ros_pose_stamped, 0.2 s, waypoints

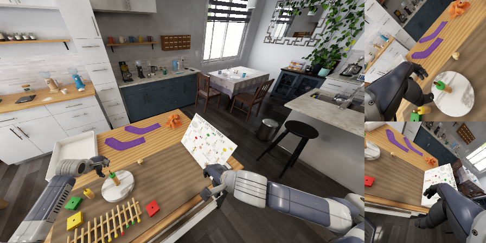R 364 -122 1191, 0 0 -100, 97 26 0, 70, tips 15 5 125, 24 90 126, 6 89 125, -10 40 66, -22 39 60. L 493 434 1080, 0 0 -100, -97 -25 0, 47, tips 16 -16 124, 24 -78 125, 6 -78 125, -10 -40 65, -22 -40 58. Base. Head 0 37. Camera 120 0 1706, 79 0 -61, 0 -100 0
right_pose: {position: {x: 0.3639, y: -0.1216, z: 1.1913}, orientation: {x: -0.608, y: -0.794, z: 0.001, w: 0.000}}
right_gripper: {position: 0.0696}
right_thumb: {thumb_x: 0.0152, thumb_y: 0.0046, thumb_z: 0.1248}
right_index: {index_x: 0.0235, index_y: 0.0896, index_z: 0.1255}
right_middle: {middle_x: 0.0059, middle_y: 0.0888, middle_z: 0.1253}
right_ring: {ring_x: -0.0099, ring_y: 0.0402, ring_z: 0.0663}
right_little: {little_x: -0.0217, little_y: 0.0392, little_z: 0.0598}
left_pose: {position: {x: 0.4929, y: 0.4336, z: 1.0802}, orientation: {x: -0.792, y: 0.611, z: -0.001, w: 0.001}}
left_gripper: {position: 0.0467}
left_thumb: {thumb_x: 0.0157, thumb_y: -0.0162, thumb_z: 0.1241}
left_index: {index_x: 0.0238, index_y: -0.0779, index_z: 0.1250}
left_middle: {middle_x: 0.0059, middle_y: -0.0778, middle_z: 0.1251}
left_ring: {ring_x: -0.0096, ring_y: -0.0400, ring_z: 0.0650}
left_little: {little_x: -0.0217, little_y: -0.0401, little_z: 0.0580}
base: {forward: 0.0000, left: 0.0000, turn_left: 0.000}
head: {pan: 0.001, tilt: 0.650}

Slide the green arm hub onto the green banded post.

right_pose: {position: {x: 0.3637, y: -0.1209, z: 1.1920}, orientation: {x: -0.610, y: -0.793, z: 0.000, w: -0.001}}
right_gripper: {position: 0.0695}
right_thumb: {thumb_x: 0.0152, thumb_y: 0.0052, thumb_z: 0.1248}
right_index: {index_x: 0.0235, index_y: 0.0901, index_z: 0.1249}
right_middle: {middle_x: 0.0058, middle_y: 0.0883, middle_z: 0.1254}
right_ring: {ring_x: -0.0100, ring_y: 0.0403, ring_z: 0.0658}
right_little: {little_x: -0.0210, little_y: 0.0392, little_z: 0.0599}
left_pose: {position: {x: 0.4529, y: 0.5736, z: 1.0602}, orientation: {x: -0.921, y: 0.390, z: -0.002, w: -0.001}}
left_gripper: {position: 0.0572}
left_thumb: {thumb_x: 0.0152, thumb_y: -0.0106, thumb_z: 0.1241}
left_index: {index_x: 0.0238, index_y: -0.0829, index_z: 0.1250}
left_middle: {middle_x: 0.0059, middle_y: -0.0829, middle_z: 0.1251}
left_ring: {ring_x: -0.0104, ring_y: -0.0400, ring_z: 0.0663}
left_little: {little_x: -0.0208, little_y: -0.0394, little_z: 0.0597}
base: {forward: 0.0003, left: 0.0003, turn_left: -0.001}
head: {pan: 0.002, tilt: 0.650}
